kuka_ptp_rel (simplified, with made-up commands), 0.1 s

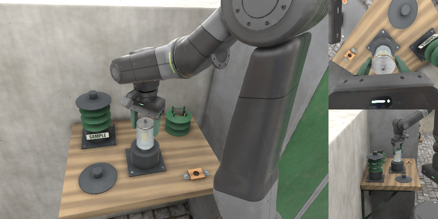R joints -5 18 97 0 65 -109, 456 -31 150, 0 0 -100, 92 40 0, 68. Torso joints 348. Camera 19 290 596, 61 -56 -56, -64 -77 6

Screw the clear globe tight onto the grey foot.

PTP_REL {A1 0.03, A2 0.02, A3 0.02, A4 0.00, A5 0.00, A6 -12.02}
